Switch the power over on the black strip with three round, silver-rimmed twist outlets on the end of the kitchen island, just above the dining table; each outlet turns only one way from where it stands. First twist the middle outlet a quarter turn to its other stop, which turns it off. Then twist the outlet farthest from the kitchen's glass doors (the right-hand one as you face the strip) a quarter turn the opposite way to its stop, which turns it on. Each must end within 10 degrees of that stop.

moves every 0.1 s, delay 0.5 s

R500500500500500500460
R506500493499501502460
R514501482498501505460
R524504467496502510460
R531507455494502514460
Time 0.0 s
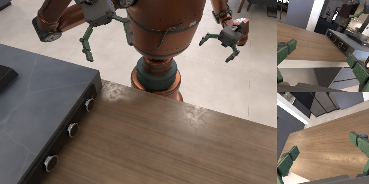C550 R477607380526550417409541496138e397631454 L589656443430507429429487569138e640678573

R533511448492501516463e507424466
R532515445491497516500e511424472
R527520444490492515500
R524525445491487514500
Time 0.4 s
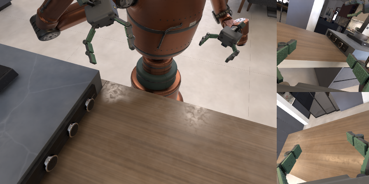C550 R480608377524550416408538497124e397628452 L589656443430507429429487569138e640678573

R519530447491483513500e507477492
R516532451492480511500e503490496
R513533455492478509500e500503498
R509533458492477506500e499509499
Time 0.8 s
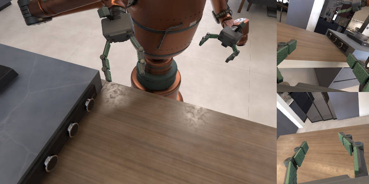C550 R491612359514546412402520494088e399603441 L589656443430507429429487569138e640678573

R505532459490477505500e499514498
R500532460488478504500e500516496
R497533461486480503500e502521492
R495536460485482503500
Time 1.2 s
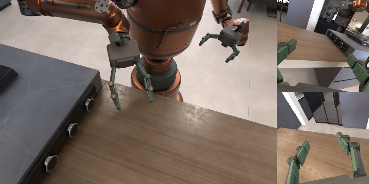C550 R497622341525540412403503474083e402590436 L589656443430507429429487569138e640678573

R497538462486484504500
R499539464489487505500
R502537468493490506500
R502535471496493508500
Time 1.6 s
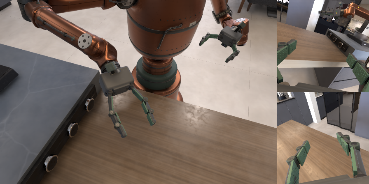C550 R499633326545532417413493450083e402594435 L589656443430507429429487569138e640678573

R501532476499496509500
R497530479502499511500
R492527484504501512500
R486524487504502513500
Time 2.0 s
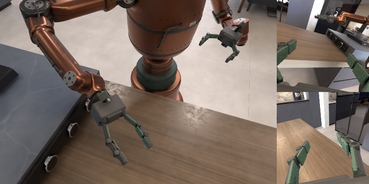C550 R498646313559522422424480438083e405601429 L589656443430507429429487569138e640678573

R480523493505504513500
R476524497505505514500
R474524503506506516500
R475525508506507518500e510477494
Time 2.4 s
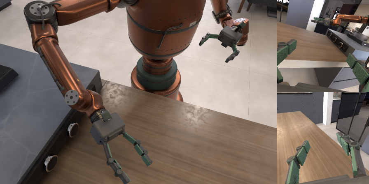C550 R498658304560528425430472434083e413600419 L589656443430507429428487569138e640678573

R476523511505509520500e508481496
R478521512505510521500e507487496
R483514511505510521500e507489496
R485509511506510521500e508492494
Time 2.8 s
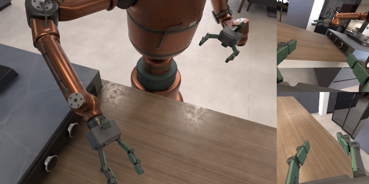C550 R491666302551540424433465435083e418592414 L589656443430507429429487569138e640678573

R485507512506511521500e509494493
R484505512507511521500e511492492
R483504514508512520500
R483502516508513519500
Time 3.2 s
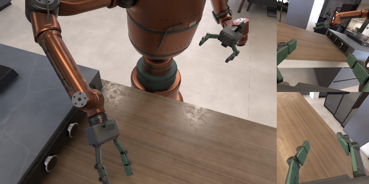C550 R483674305532555423436453440083e420585413 L589656443430507429429487569138e640678573

R481502520509513519500
R480502523509513519500
R480502525509514518500
R480502527509514518500
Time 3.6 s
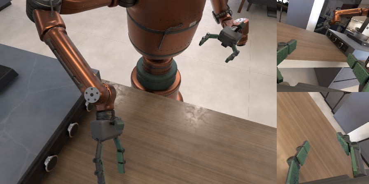C550 R477676309507565425441442444083e423582411 L589656443430507429429487569138e640678573

R480502529509514518500
R479503531508515518500
R479504533507515519500e523504483
R479505534506515519500e525506482
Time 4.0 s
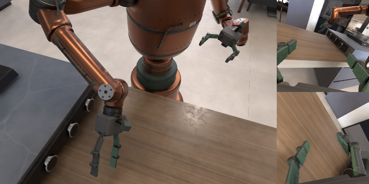C550 R470677316481572433447435446083e427581408 L589656443430507429429487569138e640678573

R480506535505514520500e528507481
R481507536504514520500e529510481
R483507533502512519500e528510482
R486506528501510517500e527511484
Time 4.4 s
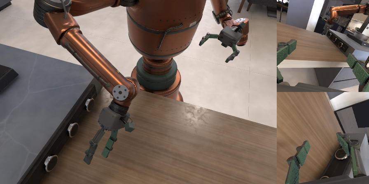C550 R463678326456571446452430447083e432581404 L589656443430507429429487569138e640678573

R491504520500507512500e519510489
R496503511
hold
hold
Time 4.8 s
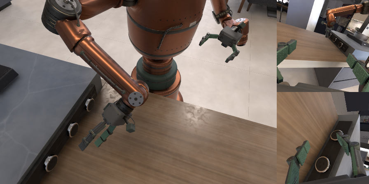C550 R456680339432561459461423450083e440583398 L589656443430507429429487569138e640678573

R500500500
hold
R496503505500499501500
R490508513500498503500
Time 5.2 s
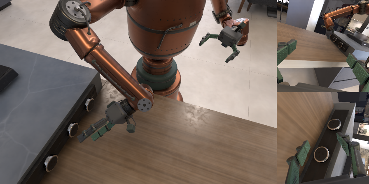C550 R452681345422551464468418452083e447586394 L589656443430507429429487569138e640678573

R481514522499497506500
R474516526498495508500
R470516526498495508500
R468512522498496507500
R473508516499497505500
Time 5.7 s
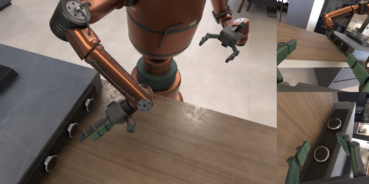C550 R452682346422551464469418452083e447586394 L589656443430507429429487569138e640678573

R478504510
R486502506
R490501504500500500470
R494500502
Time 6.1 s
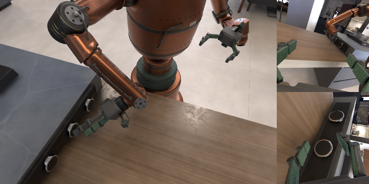C550 R443687354420543459479415452083e445589395 L589656443430507429429487569138e640678573

R496500501
hold
hold
hold
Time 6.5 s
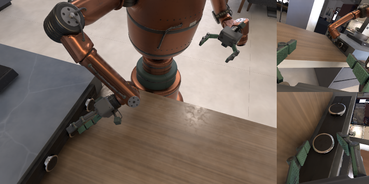C550 R436689358419540457483414452083e441591397 L589656443430507429429487569138e640678573

R500499500504500498500
R500499500510500496500
R500498500516500494500
R499498500519500493500
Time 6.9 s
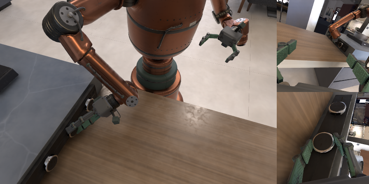C550 R435689358419540457482414452063e440590397 L589656443430507429429487569138e640678573

R499498499521500492500
R499498499522500492500
R499498499522500492500
R499498499522500492500
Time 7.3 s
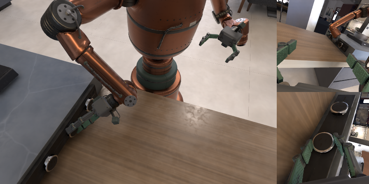C550 R435689358420545460480418446062e438589398 L589656443430507429429487569138e640678573

R499498499522500492500
R499498498522500492500
R499498498522500492500
R498498498522500492500e504500497
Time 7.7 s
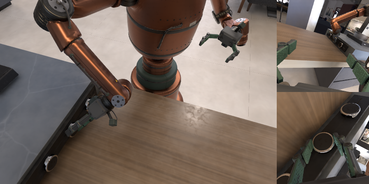C550 R434688358426562474473437427062e433584403 L589656443430507429429487569138e640678573

R498499498522500492500
R498499498522500492500
R498499498522500492500
R499499499522500492500
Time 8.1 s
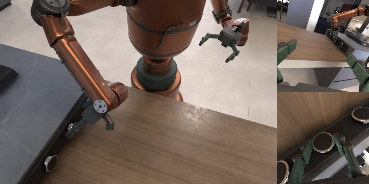C550 R434688358433573493468462413062e430582405 L589656443430507429429487569138e640678573

R499499499522500492500
R499499499522500493500
R498499499522500493500
R498499499521500493500
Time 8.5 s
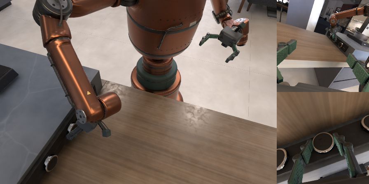C550 R434688357441579514465491407062e432583404 L589656443430507429429487569138e640678573

R498499499520500494500
R498500499518500495500
R498500500516500496500
R499500500512500497500
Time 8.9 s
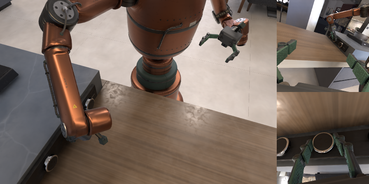C550 R434688356449578536466520408062e436588400 L589656443430507429429487569138e640678573

R499499500508500499500
R499499501
hold
hold
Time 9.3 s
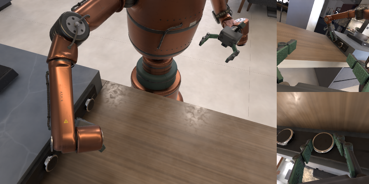C550 R434688356456572554469544416062e444597394 L589656443430507429429487569138e640678573

R500499501502500500520
R501499501
R504500500
R509500498
R517499496501499501500
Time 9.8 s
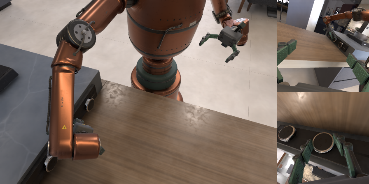C550 R434688355458569559470551419062e448602392 L589656443430507429429487569138e640678573

R525497497502499502500
R532496508503498502500
R535495524505497503500
R532495541506497503500
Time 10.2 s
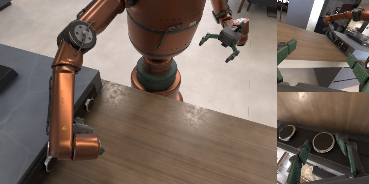C550 R434688355458568560470552420079e449603392 L589656443430507429429487569138e640678573

R528496552506497503500
R521499559506497503500e481482508
R515503560506497503500
R502505552505498502500
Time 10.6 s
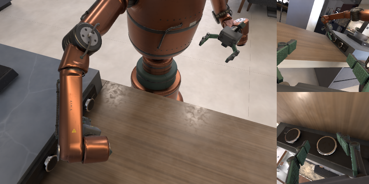C550 R441688355456566561470553421083e454604390 L589656443430507429429487569138e640678573

R491505540505499502500
R483504526
R482503516
R485501509
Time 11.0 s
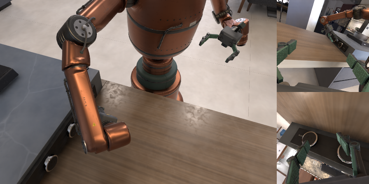C550 R452687371451561563472557423083e449598392 L589656443430507429429487569138e640678573

R490500505500500500471
R494500503
R497500502
hold
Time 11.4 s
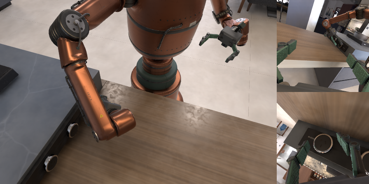C550 R451688386447556564472560425083e443595395 L589656443430507429429487569138e640678573

hold
hold
R499500500496500501500
R500499500490500503500
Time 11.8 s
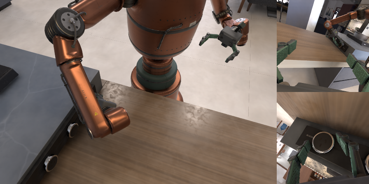C550 R446689388447556564472560425076e440595397 L589656443430507429429487569138e640678573

R500499500484500505500
R500499501480500507500
R500499501478500507500
R500499501478500508500
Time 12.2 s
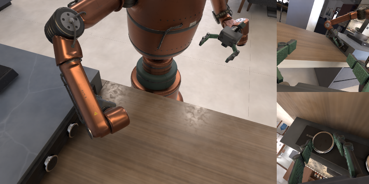C550 R446689389447556564472560425063e440595397 L589656443430507429429487569138e640678573

R500499501478500508500
R500499501478500508500e495486506
R500500501478500508500
R500500501478500508500
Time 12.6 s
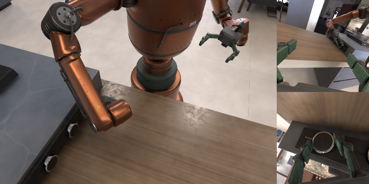C550 R446688389444562555469546417062e437591399 L589656443430507429429487569138e640678573

R500500502478500508500
R500500502478500508500
R500500502478500508500
R500500502478500508500
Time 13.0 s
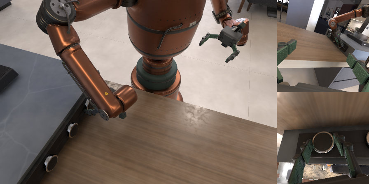C550 R446688389437568537466519408062e434586402 L589656443430507429429487569138e640678573

R500500502478500508500
R500500502478500508500
R500500502478500508500
R500500502478500508500
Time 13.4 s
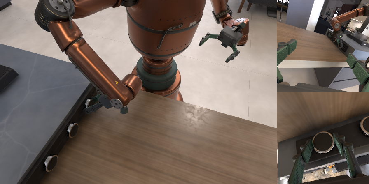C550 R447688389430569518465489407062e434584402 L589656443430507429429487569138e640678573

R500501502478500508500
R500501502478500508500e525514485
R500501502479500508500
R500501502481500507500
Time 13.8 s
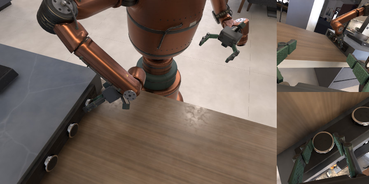C550 R447688390423564500468461414062e437584400 L589656443430507429429487569138e640678573

R500501502485500506500
R500501502488500505500
hold
hold
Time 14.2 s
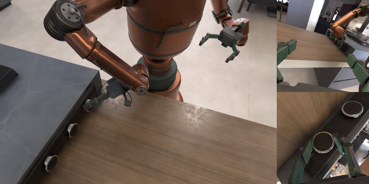C550 R447689390418554483473436428063e443588396 L589656443430507429429487569138e640678573

R500500501
hold
hold
R500500501499500501520
